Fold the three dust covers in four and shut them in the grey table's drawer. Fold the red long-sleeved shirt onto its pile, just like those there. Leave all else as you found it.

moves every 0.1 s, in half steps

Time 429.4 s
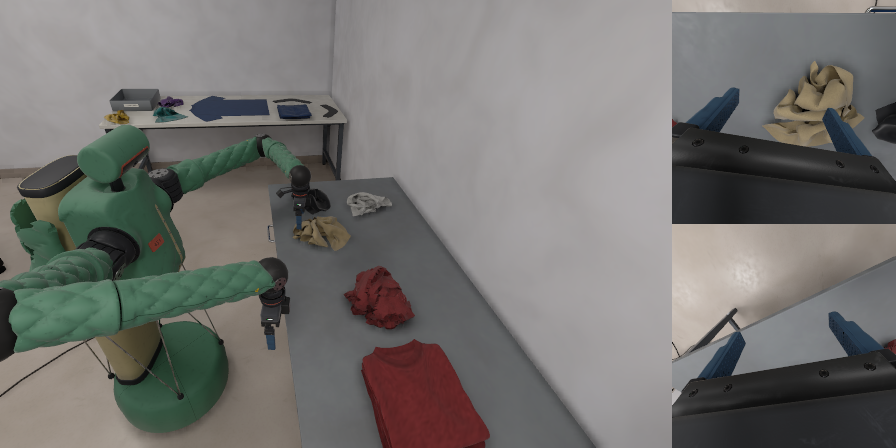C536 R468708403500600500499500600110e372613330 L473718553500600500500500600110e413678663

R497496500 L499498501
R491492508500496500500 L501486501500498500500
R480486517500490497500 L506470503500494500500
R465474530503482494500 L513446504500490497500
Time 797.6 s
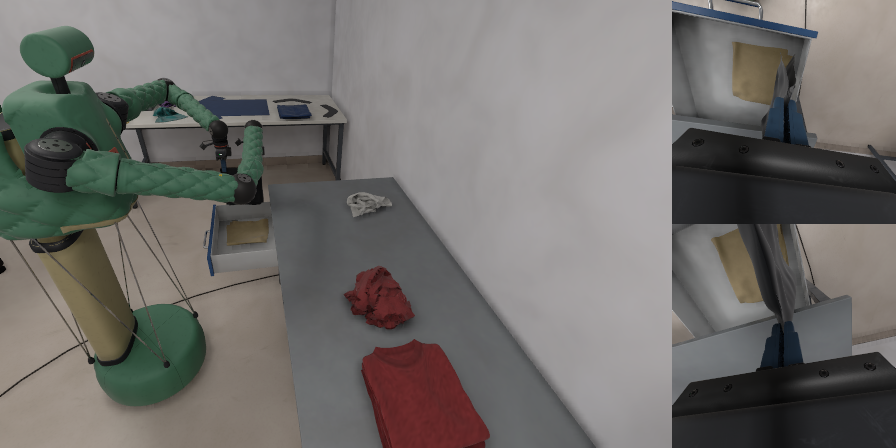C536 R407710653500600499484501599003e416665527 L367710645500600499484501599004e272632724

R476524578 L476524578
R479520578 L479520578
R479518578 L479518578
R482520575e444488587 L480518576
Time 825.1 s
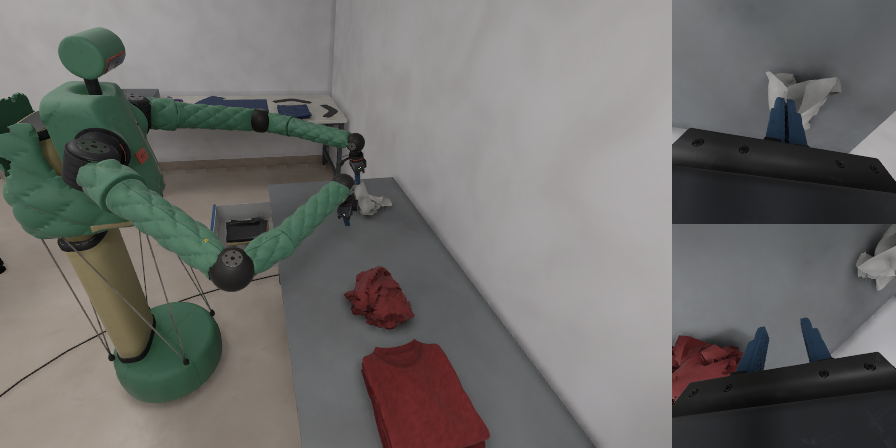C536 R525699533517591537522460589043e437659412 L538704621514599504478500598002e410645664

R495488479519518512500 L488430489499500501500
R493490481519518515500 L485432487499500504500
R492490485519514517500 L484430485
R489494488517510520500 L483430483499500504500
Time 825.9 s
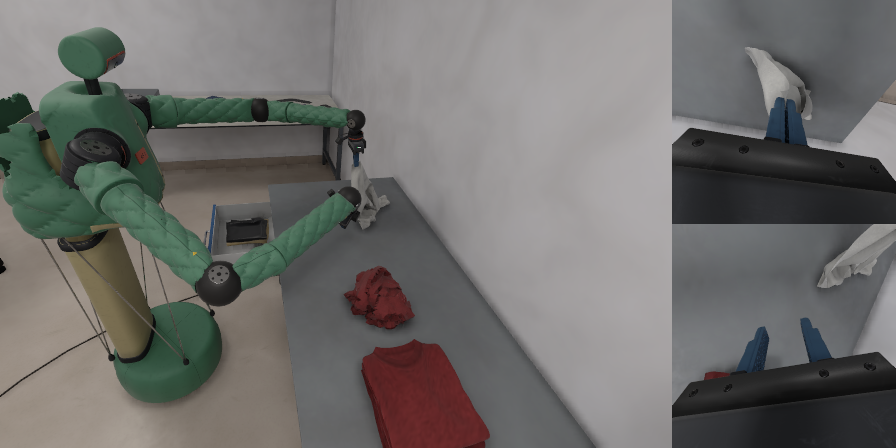C536 R522697526504582557549449570043e430665405 L533677614510599503478500598002e411632665

R488494492517508523500 L484430485
R490494493517510523500 L485432484499500504500
R491494492518510522500 L483430483499500504500
R490494493518510522500 L483430483
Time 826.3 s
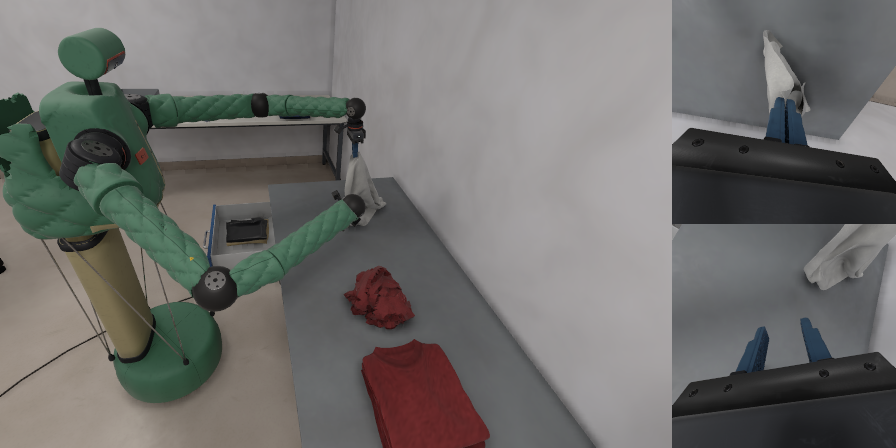C536 R520697525495574567562450560043e428668404 L530663611507600502478500598002e412626664

R488494492517510523500 L482430481497500503500
R488492492517508523500e502518515 L482432481e517470472
R491492492517508523500e498518511 L482432478499500504500
R491490492517510523500 L480436474
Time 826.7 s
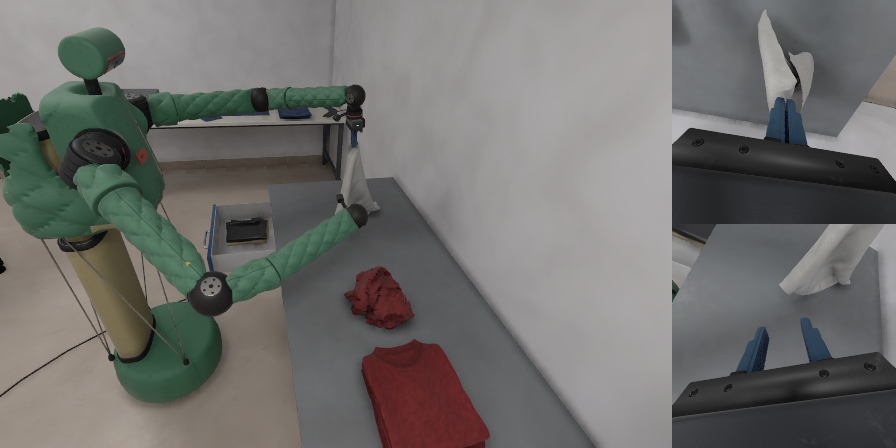C536 R519696523488564576573454550043e425671402 L527650606505600501478500598002e413620663

R491494492517510523500 L478438470
R492492491518508522500 L478440467499500501500
R491492492518508522500 L480442466
R491492492517510523500 L477442463500500503500
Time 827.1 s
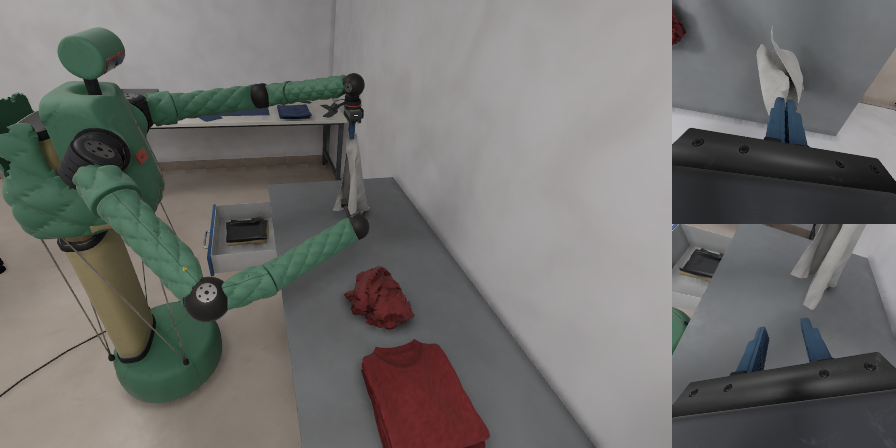C536 R518695521484552584583461540043e422675401 L524638600504600501478500598002e414615661

R491492492517510523500 L477442463e514464467
R492490491517510523500 L477442463499500501500e510444471
R492490491517510523500 L477438463499500501500e510444468
R492490491517510523500 L477438463e509444465
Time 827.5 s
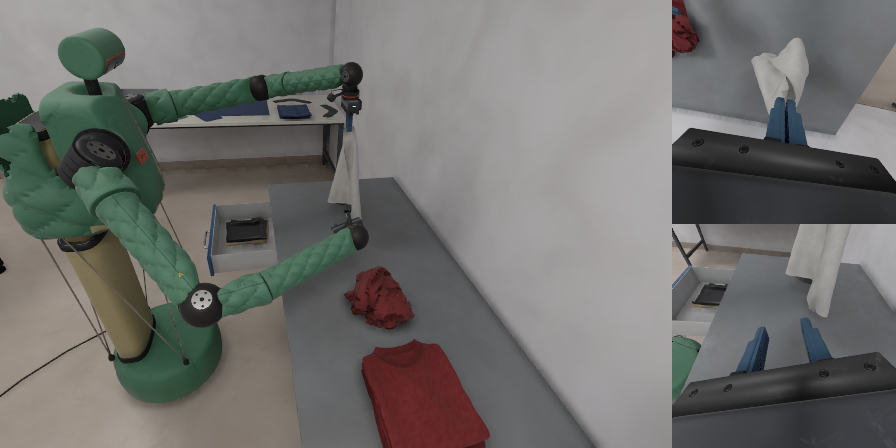C536 R517694519483539591591472530043e419679399 L520627592503600501478500598002e414604658

R492492491518508522500 L478442462499500501500e512450462
R492494491518508522500 L478442464499500501500e513452461
R494492492517510523500 L477442463497500503500e508446461
R494494492517510523500 L477444463e505446461
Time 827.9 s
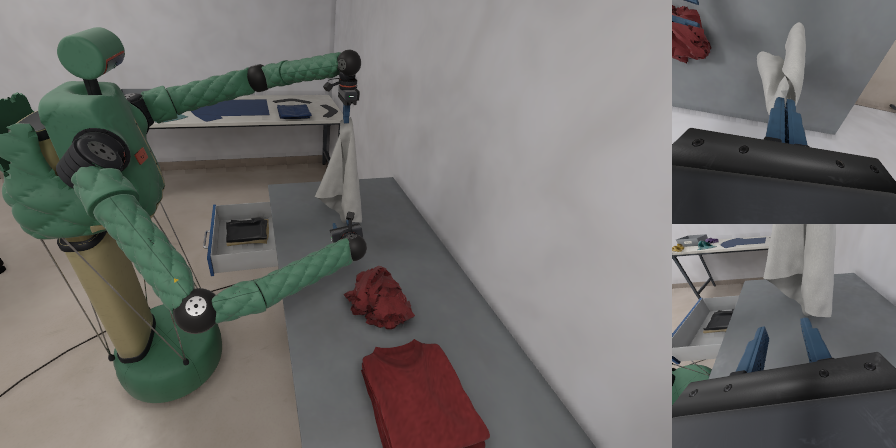C536 R516693516483524596597484521043e415684398 L516616584501600500478500598002e414593655

R492488491518510522500 L477440463499500501500
R492492491518508522500 L477442463e512464457
R494492492515508519500 L480452471e505456461
R497494495511506515500 L485464481e507466466
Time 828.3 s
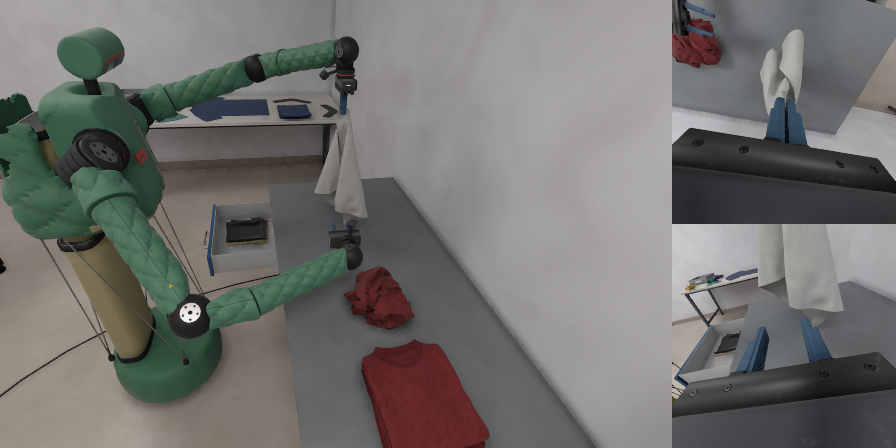C536 R515692514486512598599496514043e411688397 L512606577500600500478500598002e413582651

L491482492499500501500e510490471
L494490497e516504474
hold
hold
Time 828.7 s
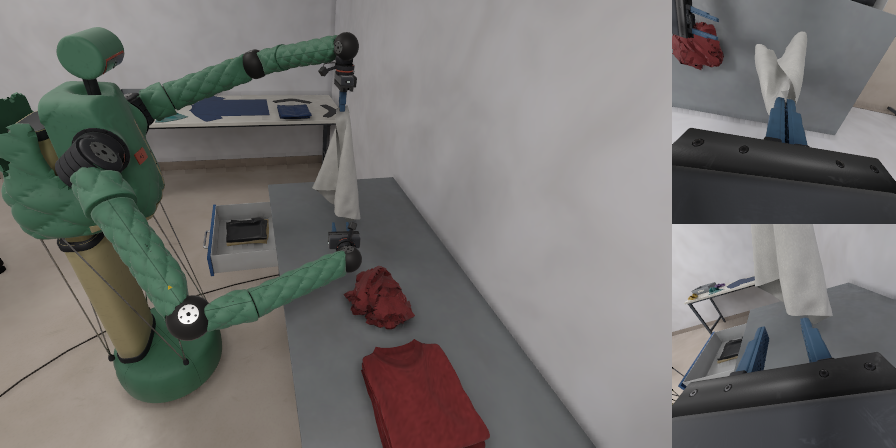C536 R515692514488508599599500512043e410689397 L511603575500600500478500598002e412579649

hold
hold
R494492500 L494496500
hold
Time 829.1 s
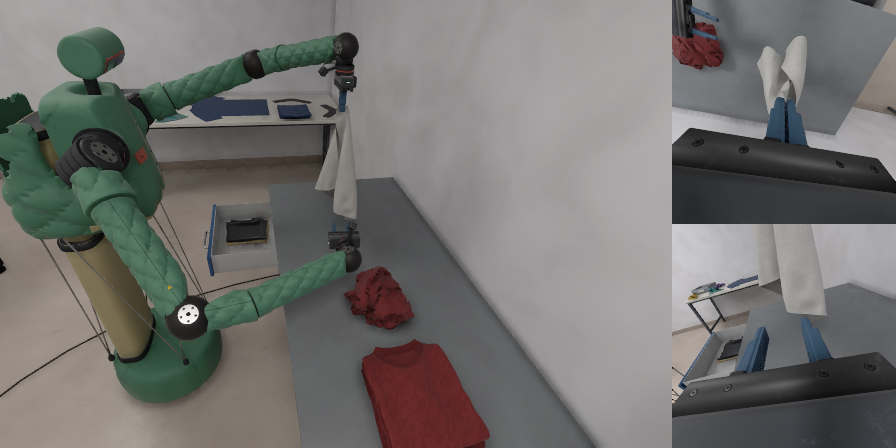C536 R515692514488508599599500512043e410689397 L511603574500600500478500598002e412579650

hold
hold
hold
hold
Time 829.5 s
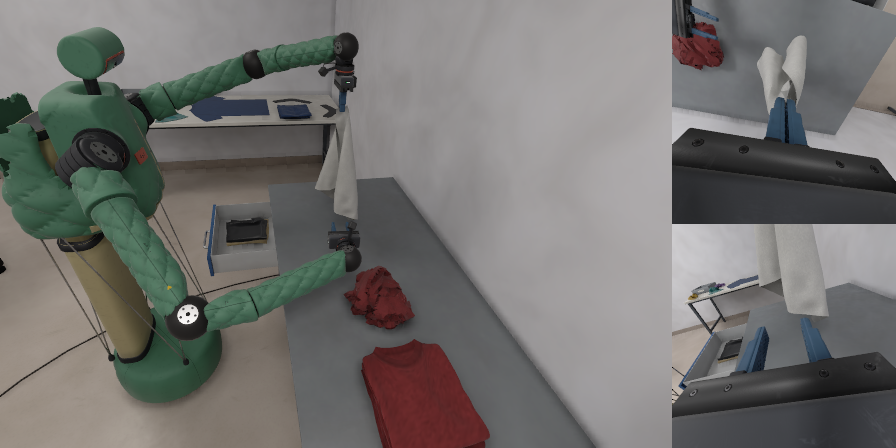C536 R515691514488508599599500512043e410689397 L511603575500600500478500598002e412579650

hold
hold
hold
hold
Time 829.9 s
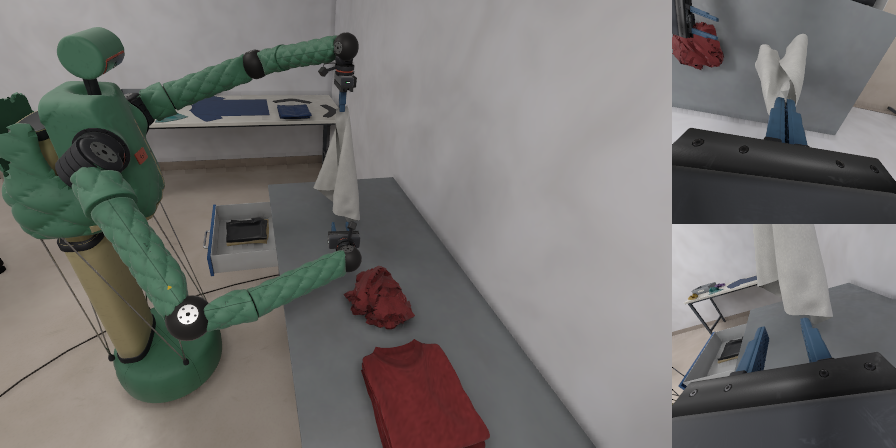C536 R514691514488508599599500512043e410689397 L511603575500600500478500598002e412579650

hold
hold
hold
hold
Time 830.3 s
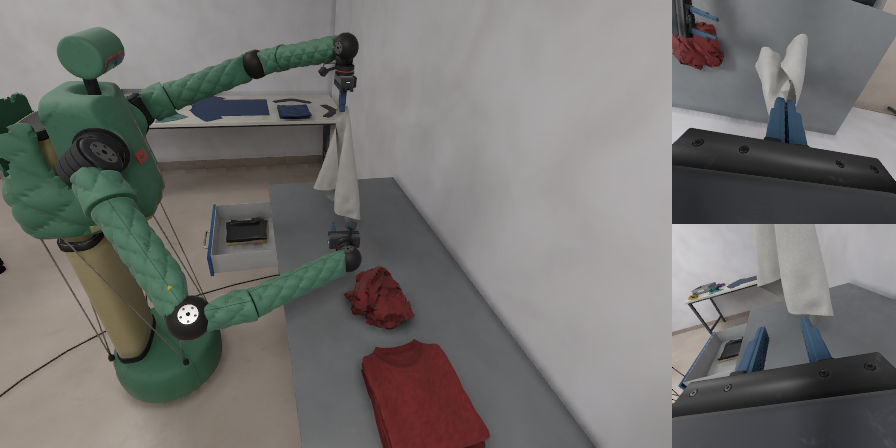C536 R515691514488508599599500512043e410689397 L511603575500600500478500598002e412579650

hold
hold
hold
hold
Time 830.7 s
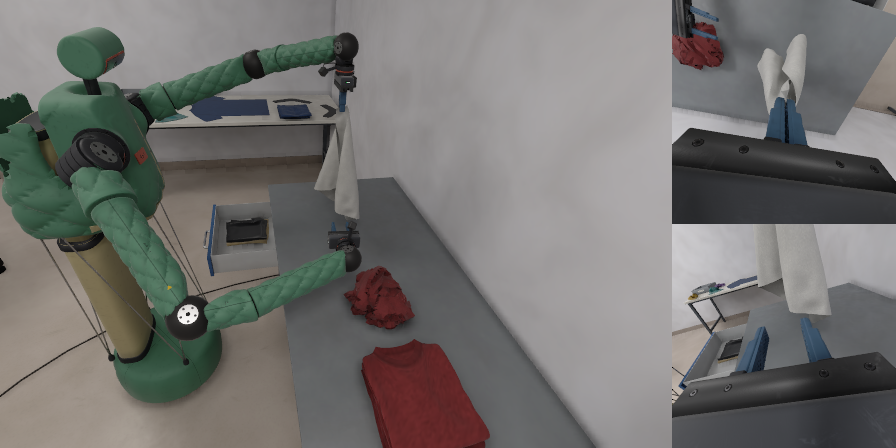C536 R515691514488508599599500512043e410689397 L511603575500600500478500598002e412579650

hold
hold
hold
hold
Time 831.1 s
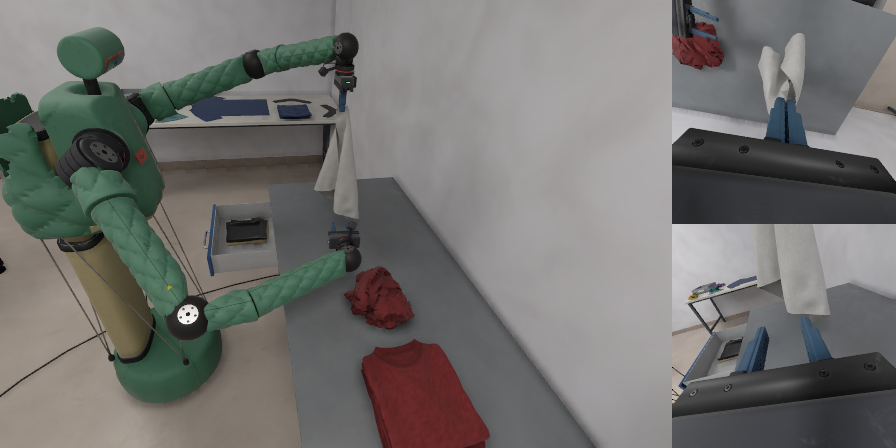C536 R515691514488508599599500512043e410689397 L511603575500600500478500598002e412579650

hold
hold
hold
hold
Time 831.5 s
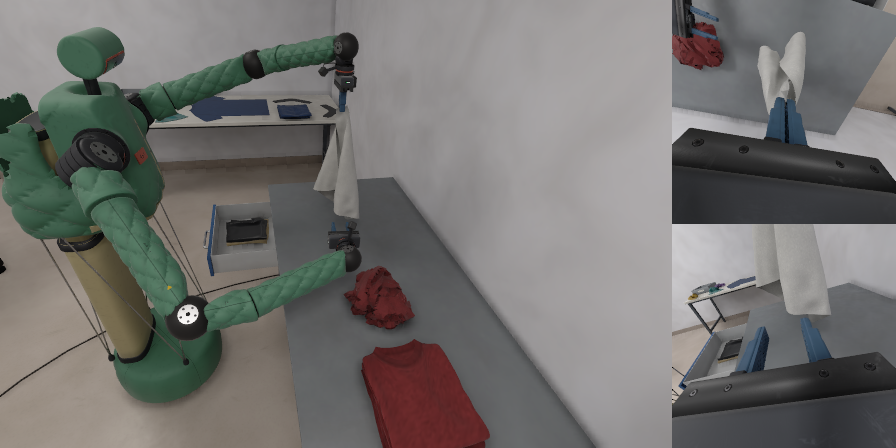C536 R515691514488508599599500512043e410689397 L511603575500600500478500598002e412579650

hold
hold
hold
hold
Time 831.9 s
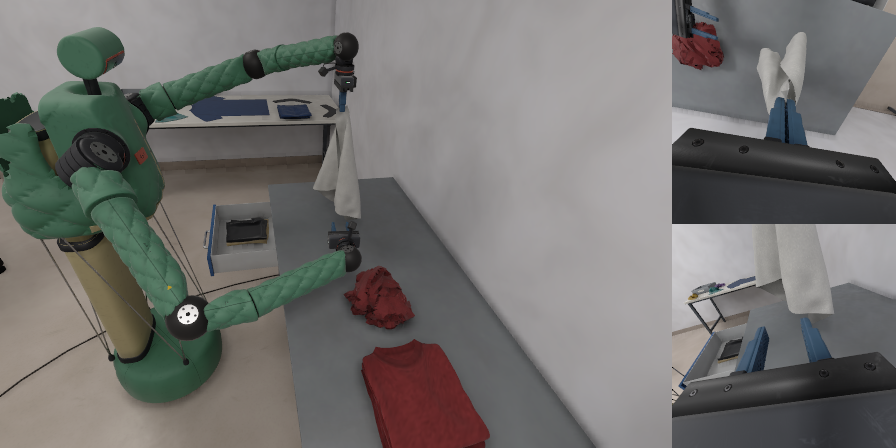C536 R515691514488508599599500512043e410689397 L511603575500600500478500598002e412579650

hold
hold
hold
hold
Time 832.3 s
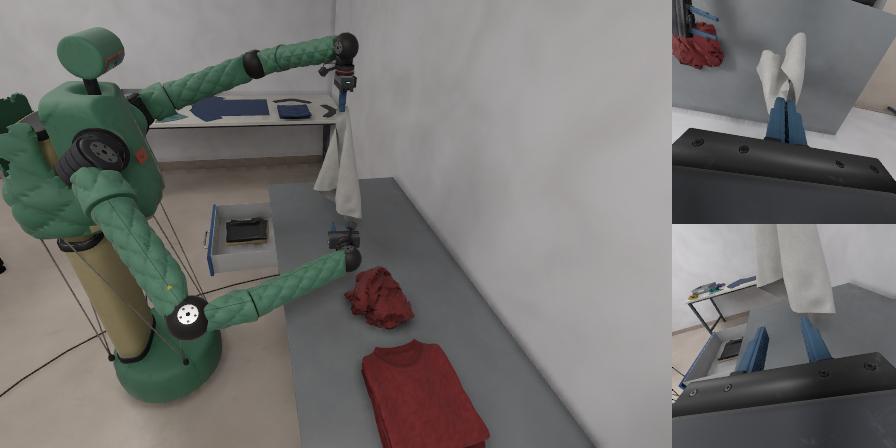C536 R515691514488508599599500512043e410689397 L511603575500600500478500598002e412579650

hold
hold
hold
hold
